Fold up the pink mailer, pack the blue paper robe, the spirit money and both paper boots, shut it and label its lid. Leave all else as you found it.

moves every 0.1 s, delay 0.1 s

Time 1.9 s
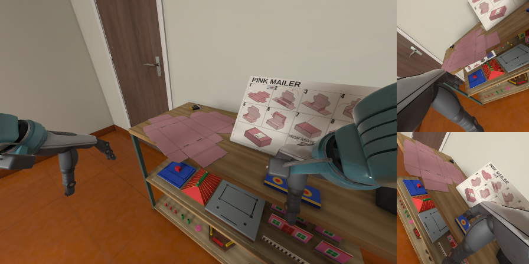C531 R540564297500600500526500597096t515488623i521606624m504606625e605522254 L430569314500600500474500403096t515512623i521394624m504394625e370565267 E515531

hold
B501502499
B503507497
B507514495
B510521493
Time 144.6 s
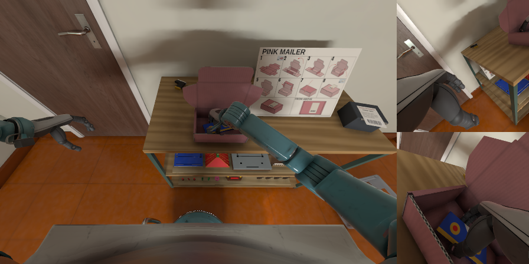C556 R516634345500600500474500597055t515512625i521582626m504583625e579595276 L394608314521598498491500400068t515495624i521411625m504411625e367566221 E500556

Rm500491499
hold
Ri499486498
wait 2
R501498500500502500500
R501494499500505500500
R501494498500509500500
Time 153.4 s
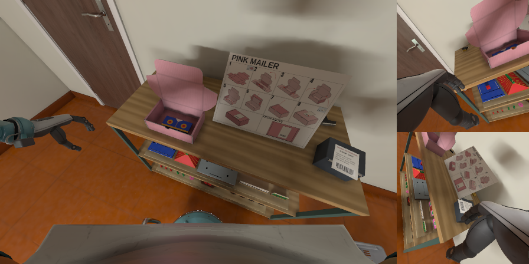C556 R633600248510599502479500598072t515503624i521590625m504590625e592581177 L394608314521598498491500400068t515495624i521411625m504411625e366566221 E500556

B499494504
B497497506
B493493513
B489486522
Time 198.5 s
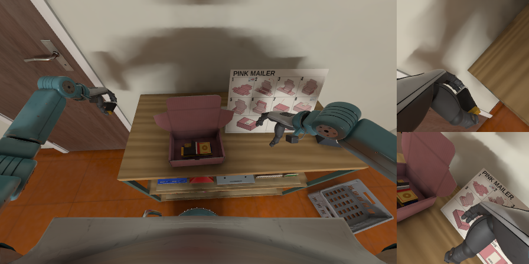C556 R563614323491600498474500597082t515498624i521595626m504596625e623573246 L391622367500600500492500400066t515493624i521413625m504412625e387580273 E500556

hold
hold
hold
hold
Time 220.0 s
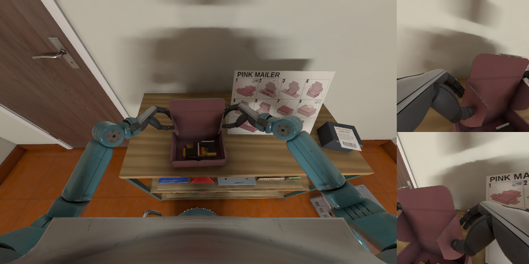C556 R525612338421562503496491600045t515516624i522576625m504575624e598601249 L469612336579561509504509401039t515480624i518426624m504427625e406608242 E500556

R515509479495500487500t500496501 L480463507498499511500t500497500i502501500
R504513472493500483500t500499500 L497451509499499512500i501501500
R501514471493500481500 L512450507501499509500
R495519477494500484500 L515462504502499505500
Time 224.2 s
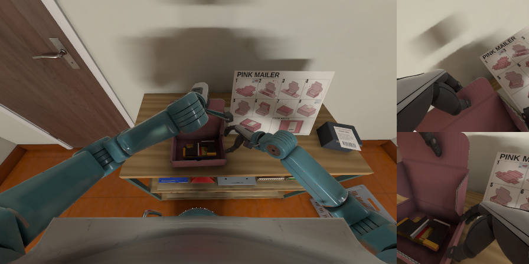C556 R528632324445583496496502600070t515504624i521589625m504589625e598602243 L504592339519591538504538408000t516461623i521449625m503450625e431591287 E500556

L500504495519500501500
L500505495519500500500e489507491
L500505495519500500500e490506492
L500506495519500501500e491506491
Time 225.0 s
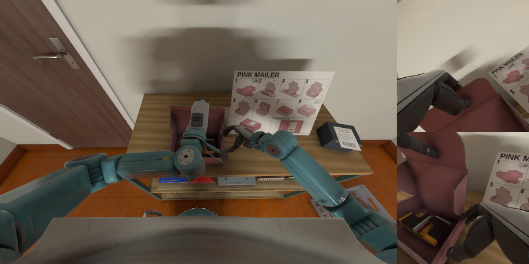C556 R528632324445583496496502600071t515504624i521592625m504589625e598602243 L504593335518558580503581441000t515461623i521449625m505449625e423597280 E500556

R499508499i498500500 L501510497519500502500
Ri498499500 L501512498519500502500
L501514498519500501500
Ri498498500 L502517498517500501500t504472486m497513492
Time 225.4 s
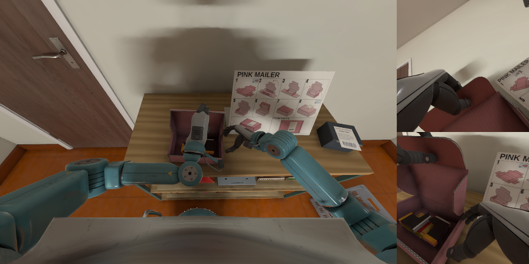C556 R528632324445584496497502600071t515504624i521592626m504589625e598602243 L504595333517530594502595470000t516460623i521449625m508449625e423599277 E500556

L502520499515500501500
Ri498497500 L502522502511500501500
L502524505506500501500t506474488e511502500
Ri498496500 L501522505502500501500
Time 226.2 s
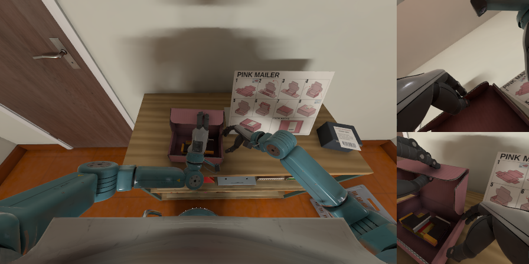C556 R528632324445584496497502600071t515504624i521592625m504589625e598602243 L504602333517505598501600495000t514459623i520446626m500443627e428601276 E500556

L501513503
hold
Ri498493501
Ri498492501
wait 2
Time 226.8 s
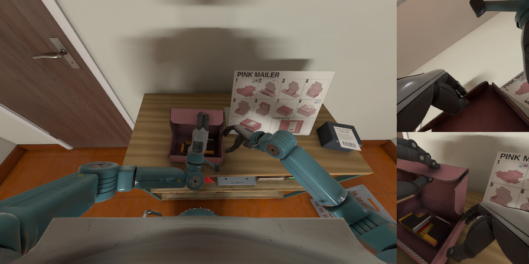C556 R528632324445584496497502600071t515504624i521591625m504589625e598602243 L504603333517504598501600495000t514458622i520445626m500442627e428601276 E500556

Ri499491500
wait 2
R499499498497501499500i499491501 L500504506491504501500t502486495i500513495m503509497
R498493499497502499500 L499496509487507501500t501500500i500501500m500501500
R496493503498505500500 L499490509485509500500t500501500i500499500m500499500
R496498505499508500500i501503500 L500486506486509500500t499501500i499499500m499498500
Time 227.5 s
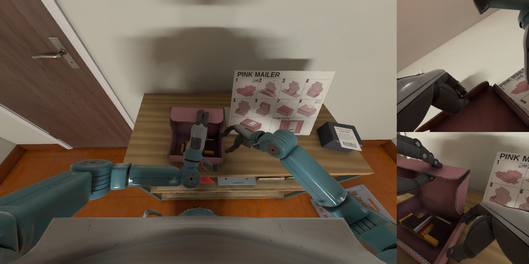C556 R527630323446584496499504600066t515504624i520582626m504589625e598602243 L504601334523515596500599485002t515459623i521444627m501442627e424599276 E500556

R496504503499506500500i501507499 L500484502487508501500t499502500i499499500m499497500
R498507501500503500500 L500483500486506501500t500503500i500498499m499497500
R499509500500501500500 L501483498486506501500t500510501i500488500m501492499e486488507
R500509500i500502500 L501483496485506501500t501516501i501487498m502489498e488487508
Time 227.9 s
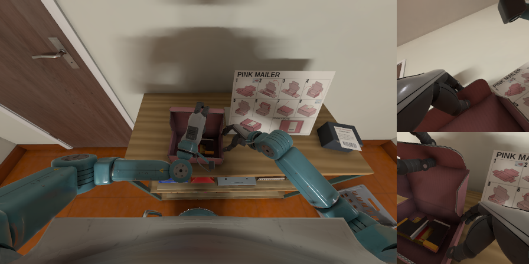C556 R526631325445584500507504600069t515504624i521587625m504589625e594605242 L504595334533533588496594466007t514462623i520441626m500439627e415595278 E500556

R500509500i500503500 L501483496484505501500t501520501i500485499m503486499e490487508
R500509499 L501483497483505501500t501520500i500485499m502485499e493487509
Ri499505500 L501483499482505501500t500520500i500484500m502484500e494485511
Ri498505501 L501484500482506500500t500515500i501486500m501487500e494483513
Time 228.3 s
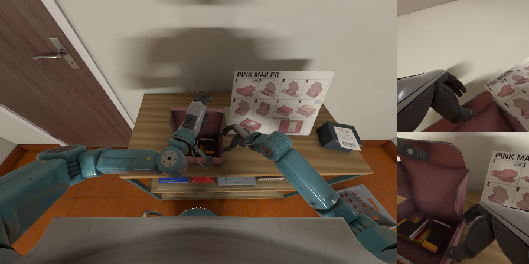C556 R526632325445583502507503600068t515504624i523586625m504589625e593605242 L505589332539554575491583445048t515484624i520422625m503421625e411589283 E500556

Ri497506501 L501487503482506499500t500508500
L500490507482506498500
Ri497507500 L499492510481506497500i500499500
L499494513481506496500
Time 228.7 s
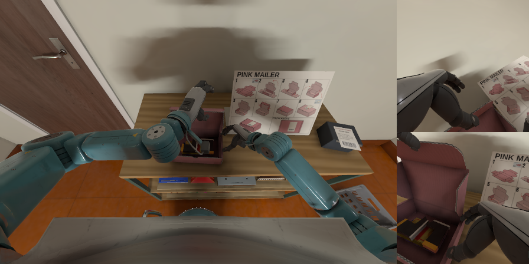C556 R526632325445583502507502600068t515504624i522587626m504589625e593605242 L506583333545570555487566426070t515496624i521411625m504411626e408582288 E500556

Ri497508499 L498496514482505495500
L498496514482505495500e491479508
Ri497509499 L498497514481505495500e491478508
Ri497509499 L499497515481505495500e493480507
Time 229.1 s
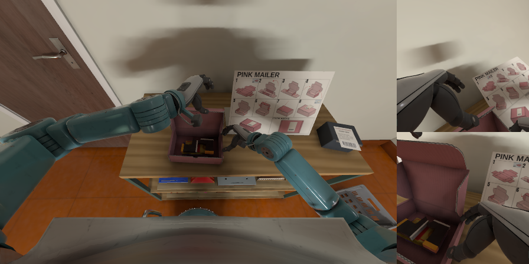C556 R526632325445583502507502600069t515504624i521587626m504589625e593605241 L505581338555579528484542411070t515496624i521410625m504411625e404571292 E500556

L499499514482505495500e495483506
Ri497510498 L498501513482504495500
L498505512481502495500
L499507511481501495500
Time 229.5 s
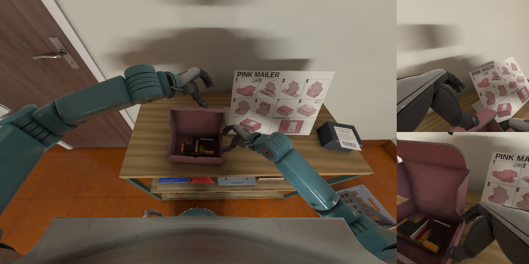C556 R525632325445583502507502600070t515504624i521589625m504589625e594605241 L505581342562579503481518404070t515496624i521410625m504411625e403565294 E500556

Ri497509499 L499508509481501495500
L498510509481501495500
L498511509481501495500
Ri497507500 L498511509481500495500
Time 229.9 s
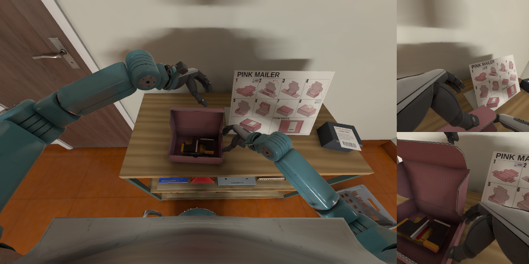C556 R525632325445583501506503600070t515504624i521591625m504589625e594605242 L505584344566573483480496402070t515496624i521410625m504411625e403564295 E500556

Rt500500501 L498511509481500495500
L499512509481500495500
Ri497506499 L499512508481500496500
Ri498505499 L499512505481500497500
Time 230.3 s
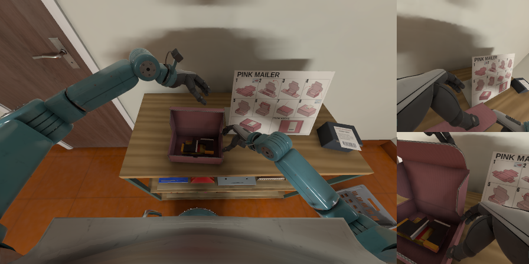C556 R525632325445583502506502600071t515504625i521591626m504589625e594605242 L504588347571560464479470407070t515496624i521410625m504411625e407565297 E500556

Rt500507500i499497500m500497500 L498513503481500497500
Rt501515499i499491500m500495500 L498513501481499498500
Rt501522498i499487500m500493499 L499514499481498499500
Rt501517499m500496500 L499514498481498499500e510501503
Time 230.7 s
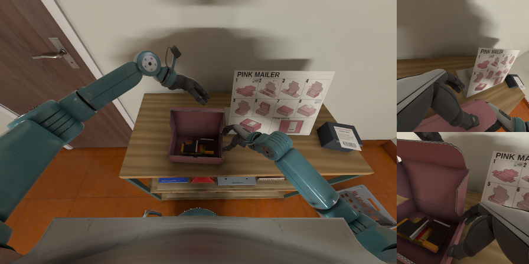C556 R526632325445583501507503600063t515509625i522589625m504585625e594605242 L503593347574545450478446419070t515496624i521410625m504411625e412567298 E500556

Rt500507500i498491500m500501500 L498514497480499499500
Rt500496501i498495500m500503501 L498513496482499500500
Rt500493500i498497500m500504500 L500509497489499500500
Rt500491500i498499500
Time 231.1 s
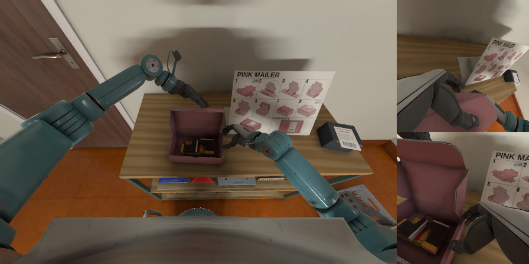C556 R526632325445583501507503600052t516519624i523587625m504586625e593605242 L503598344575529441479426436070t515496624i521410625m504411625e417568299 E500556

Rt499490500i498500500m500502500
Rt500492500
Rt500493500i498500500m500501500
Ri498501500m500501500 L500503494504501500500
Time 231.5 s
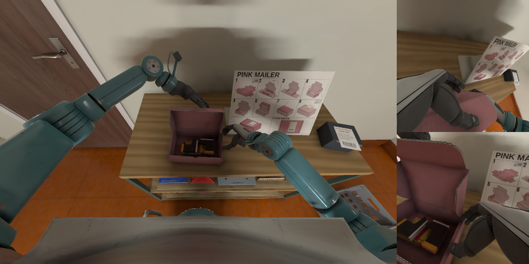C556 R526632325445583501507503600061t515512624i523588625m504587625e593605242 L503598344575529441479426436070t515496624i521410625m504411625e417568299 E500556

Rt500495500 L502506480510504500500
R499508498m500501500 L504509471515506500500
L505509471517506500500
L505509474518505499500
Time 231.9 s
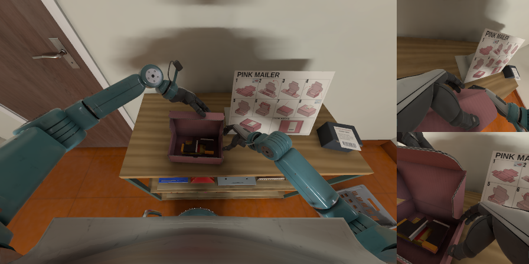C556 R526632325445583501507503600065t515508624i523588625m504588625e593605242 L504601336572539442475437426070t516496624i521410625m504411625e411571296 E500556

L505509477518505500500
L505508480518505500500t499500501
L506509480517505500500
L506511481517505501500e491504492
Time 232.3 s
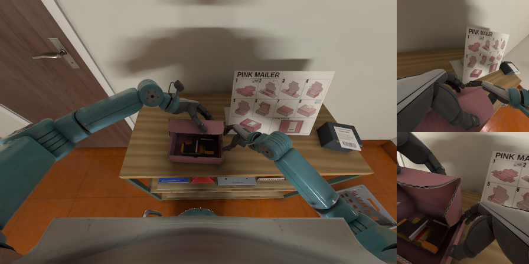C556 R526632325445583502507503600066t515507624i523588625m504589625e593605242 L506605327568554450469459414072t516497624i521410625m504410625e404574291 E500556

Rt500498500 L505512482518505501500i500501500
L505512483518504501500t500493500i500505500m500503500
L505513484518503501500
L504513488518503501500
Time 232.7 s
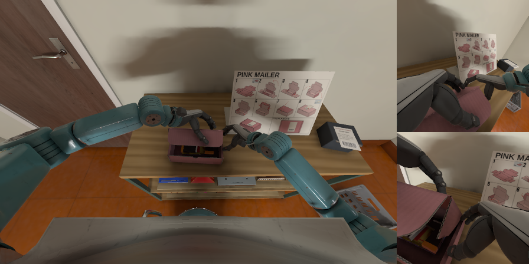C556 R526632325445583502507503600066t515507624i523588625m504589625e593605242 L508610319564567462464483408069t516495625i521413625m504410625e401577287 E500556

L503514491518503501500
L503515494518502500500
L503517497518501500500
L503518501516501501500
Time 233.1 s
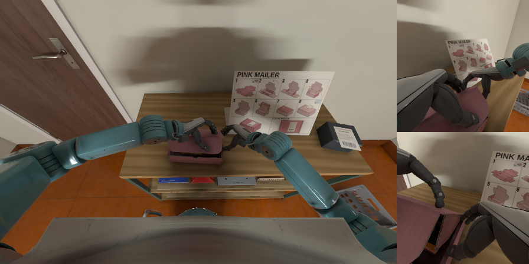C556 R526632325445583502507503600066t515507624i523588625m504589625e593605242 L509615316563575479460508408064t516493625i521415625m504412625e400584281 E500556

L504519505514501502500t499496500i500502500m500503500
L503520507512501501500t499497500i500501500m500502500
L502519507510500501500t499498500
L501519505508500501500t499498500i500499500
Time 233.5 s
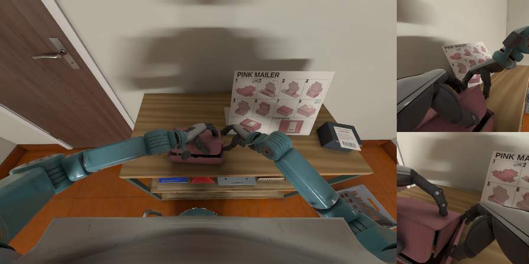C556 R526632325445583502507503600066t515507624i523588625m504589625e593605242 L510622317562578493458525413064t516494625i521416625m504413625e402590276 E500556

L500518501508499500500m500499500
L499515500506499500500t499497500
L499510501i500499500m500501500
Lt499497500
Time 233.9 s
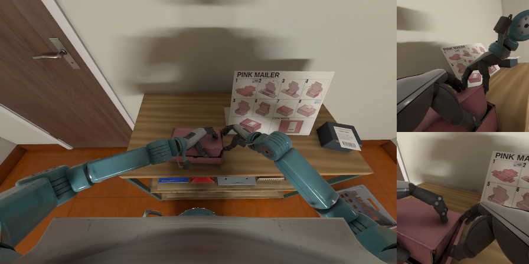C556 R526632325445583502507503600066t515507624i523588625m504589625e593605242 L511627317562579501458534416068t516496624i521416625m505411625e403595270 E500556

hold
hold
L499506497492500501500t499497500i500499500m499502500e498494508
L498507492485500501500t499499500i500496500m499500500e497490512
L499508489481500502500t499501500i500494500m500499500e498488514
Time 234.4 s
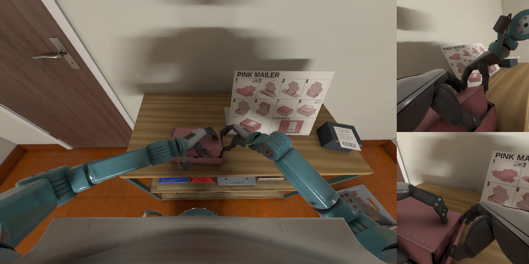C556 R526632325445583502507503600067t515507624i523588625m504589625e593605242 L510628316562579497458529414070t516496624i521414625m504408625e402594271 E500556

L499507489481500502500t499503500i500494500e499488514
L499507492484500502500e500490512
R499507498 L499507496488500501500m499502501e500494509
R500503498 L500505499e501497505
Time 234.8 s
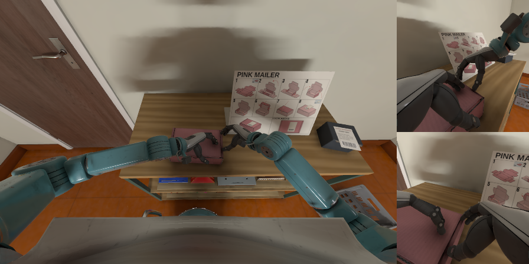C556 R526632325445583502507503600067t515506624i523588625m504589625e593605242 L510630311560577478458507409077t515498624i521408625m505406625e402590276 E500556

R501497497 L500505500m499503501
R502492498t500498500i498500500m500501500 L499505500499500501500
R503489499
R502493500
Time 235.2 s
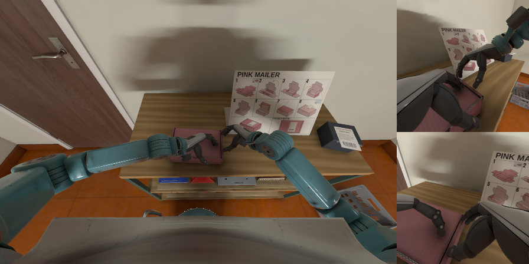C556 R526630324445584500507504600068t515505624i521589625m504589625e594605242 L510631310560576476458505409077t515499624i521408625m505406625e402590276 E500556

Lm498503500
R500500500 Lm497503500
Lm497504501
Lm497504501
R502495499501500500500t500507500i500494500m500494500 L497498500t500494500i500506500m498507500
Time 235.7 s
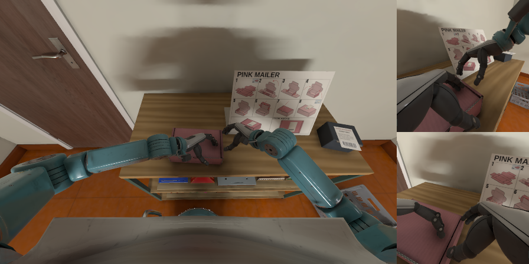C556 R527629324445584500507505600070t515504624i521589625m504589625e595604243 L510631310560576476458505409077t515499624i521408625m505406625e402590276 E500556

R506486498503500500500t500513500i500488500m500489500 L491487501498499502500t500488500i500511500m499512500
R511483494507499501500t500513500i500487500m500488500 L483479504499498504500t500488500i500512500m500512500
R513488490512499501500t500511500i500488500m500488500 L475479508501496508500t500489500i500512500m501512500
R515492487516499501500t500510500i500488500m500488500 L469485512503494512500t500490500i500512500m500512500
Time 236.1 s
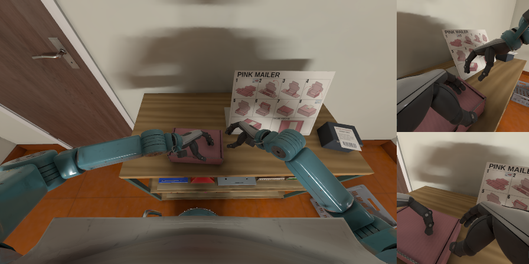C556 R531623322445583508506495600043t515518624i521575625m504576625e599602237 L503624312556580478461502408051t515486624i521421625m504420625e397585277 E500556

R515494486518499502500t500509500i500495500m500490500 L465489515504492514500t500491500i500512500m500512500
R514495486518499502500t500502500i500495500m500495500 L463491516503491515500t500491500i500505500m500507500e486482504
R514495486517499502500t500502500m500497500 L462492515503491516500t500492500i500505500m500505500
R514495487517499502500m500499500 L462492516504492517500t500497500m500503500
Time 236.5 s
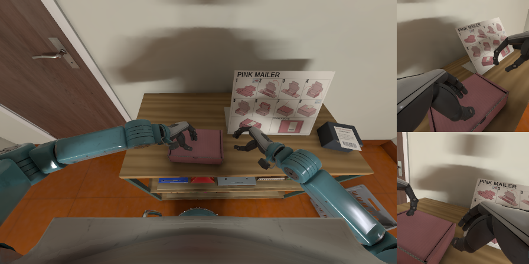C556 R537620317443577528505470595028t515524624i521567625m504567625e605597220 L487620318540591488473500404029t515475624i521432626m504432625e391578278 E500556

R515495487517499501500t501512497i500492498m500496499 L463492516504492517500t500501500i500501500m500501500
R515495487517499501500t500501500i500499500m501500500 L463492516503492516500t500494498i500505498m500503499
R515495487517499502500t501508498i500495499m500497499 L463493516503491516500t500498500i500501500m500501500
R515496487518499502500t499496502i500504501m500502501 L463493516504491517500t500495499i500504499m500502499
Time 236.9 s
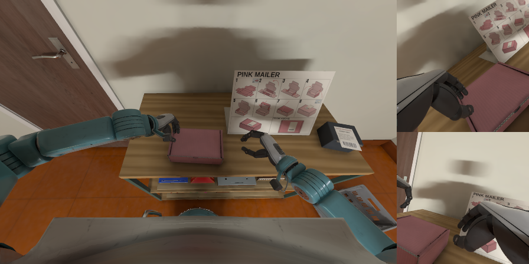C556 R542617312441568543504449586019t516530623i521563625m504565625e606593210 L472618325521598496483499401022t515472624i521436625m504434625e388573278 E500556

R515496487518499502500 L463493516504491517500t501490498i499507499m500503499e496486505
R511496490514499501500t499496501 L471495512503493513500t500501500i500498500m500499500
R505498495t500499500 L486498506t500504501i500496501
Lm500498501
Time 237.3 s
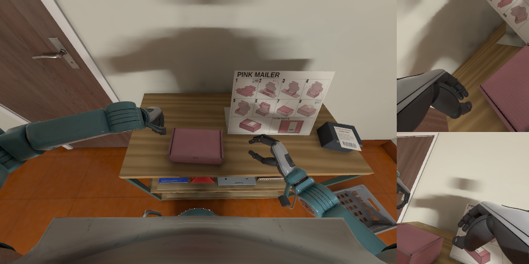C556 R548615308439556556504432573024t515527624i521566625m504567626e605589201 L458615331501600502494502400019t515470624i521436625m504435625e386568280 E500556

L500500500
hold
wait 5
B500496500
B500484501
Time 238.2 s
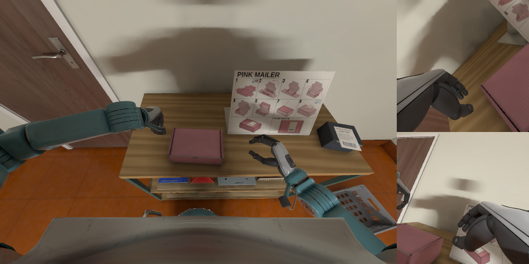C556 R548615308439556556504432573024t515528624i521566625m504567626e605589201 L458615331501600502494502400023t515472624i521435625m504434625e387568280 E500556

L502499499 B500469501
B500456502
B500450502
B500452502
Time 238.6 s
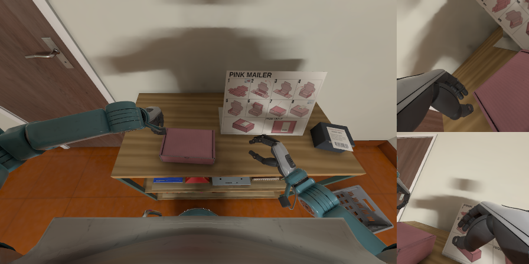C556 R548615308439556556504432573024t515528624i521566625m504567626e605590201 L458615330501600502494502400023t515472624i521435625m504434625e387568280 E500556

B500461502
B500474502
hold
hold
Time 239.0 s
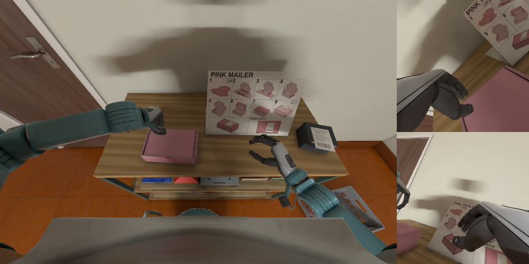C556 R547615308439556556504432573024t515528624i521566625m504567626e604589201 L457615330500600502494502400023t515472624i521435625m504434625e386568280 E500556

hold
hold
hold
L500500500
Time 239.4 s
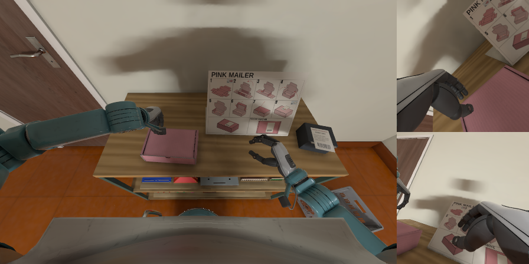C556 R548615308439556556504432573024t515528624i521566625m504567626e605589201 L458615330501600502494502400023t515472624i521435625m504434625e386568280 E500556

hold
hold
hold
R522501495501502500500 L487500500
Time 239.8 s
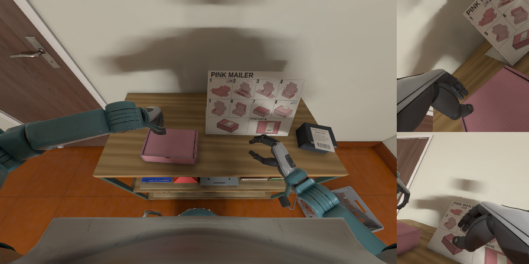C556 R548615308439556556504432573024t515528624i521566625m504567626e605589201 L458615330501600502494502400023t515472624i521435625m504434625e386568280 E500556

R544502491502504500500 L473500499500501500500
R554503488503505500500 L468499499
R554503488503505501500 L470500499
R554503489503506501500 L481500500
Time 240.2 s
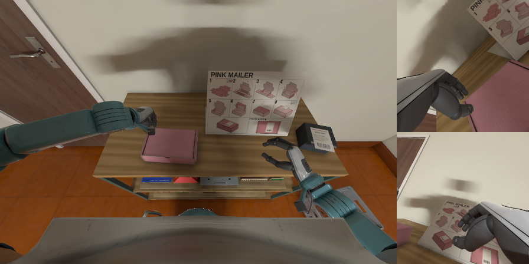C556 R562616305442555560507430571024t515528624i521566625m504567626e609582196 L449615330501600502493502400023t515472624i521435625m504434625e380565274 E500556

R554503489503506500500 L493500500
R555504489503506500500
R555505490503506500500 L500500500500500501500
R554507492503506498500
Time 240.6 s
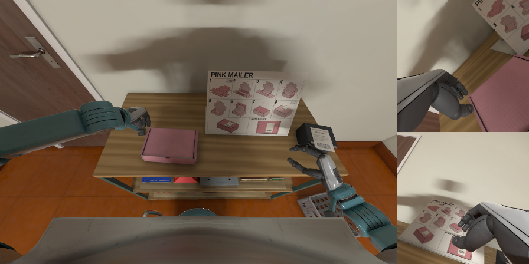C556 R585617300446552567513427567024t515528624i521566625m504567626e612575193 L444615330501600502493502400023t515472624i521435625m504434625e376563270 E500556

R553509494504507496500
R552512497504508494500
R551516498504509493500
R549518501505509493500
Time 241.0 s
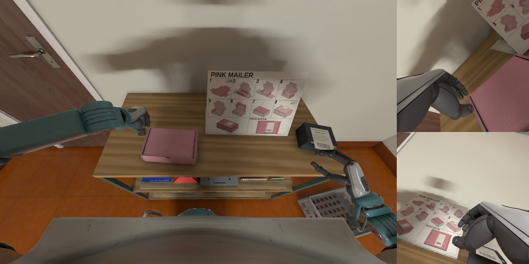C556 R608621298456550574516423562024t515528624i521566625m504567626e613574194 L444615330500600502493502400023t515472624i521435625m504434625e377563271 E500556

R545519505506508493500
R533521516507505494500
R520522524508503495500
R509514519506502497500
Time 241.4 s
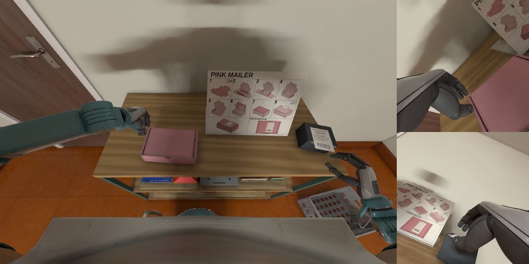C556 R627629301468547582514416553024t515528624i521566625m504567626e612583204 L444615330500600502493502400023t515472624i521435625m504434625e377563271 E500556

hold
R500501500
hold
hold
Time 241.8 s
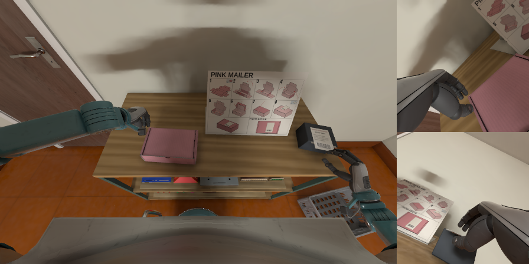C556 R629632306471543585513413548024t515528624i521566625m504567626e611589211 L444615330500600502493502400023t515472624i521435625m504434625e377563271 E500556

R503501511
R506501521
R507501525
R506501521
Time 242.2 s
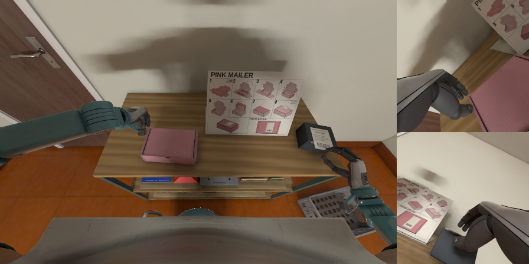C556 R631632310471543585513413548024t515528624i521566625m504567626e611590215 L444615330500600502493502400023t515472624i521435625m504434625e377563271 E500556

R503500512
R501500504
hold
hold
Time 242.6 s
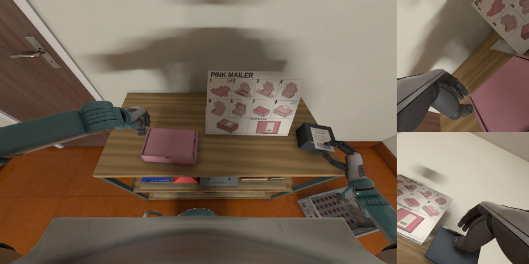C556 R632633316471543585513413548024t515528624i521566625m504567626e612591221 L444615330500600502493502400023t515472624i521435625m504434625e377563271 E500556

Rt500505500i500495500m500494500
hold
Rt500505500i500495500m500494500
Rt500504500i500495500m500494500
Rt500504500i500495500m500494500
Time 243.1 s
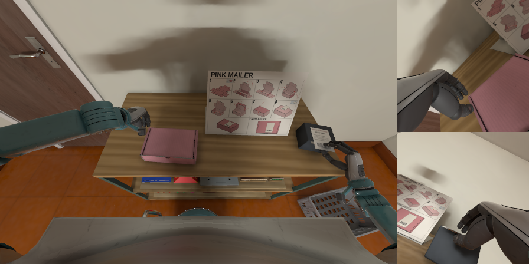C556 R632633316471543585513413548014t515532624i521562625m504561626e611591221 L444615330500600502493502400023t515472624i521435625m504434625e377563271 E500556

Rt500504500i500494500m500494500
Rt500505500i500494500m500498499
Rt500505500i500494500m500499499
Rt500506500i500495500
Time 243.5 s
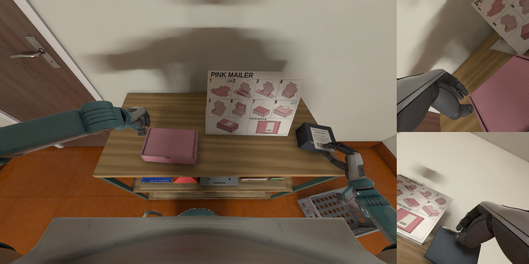C556 R632632316471543585513413548005t515536625i521555626m504557627e612591221 L444615330500600502493502400023t515472624i521435625m504434625e377563271 E500556

Rt500502499i500498499m500497499
Rt500508497i500494497m500494498
Rt501515494i499490495m500492497
Rt502521491i499490494m501492496
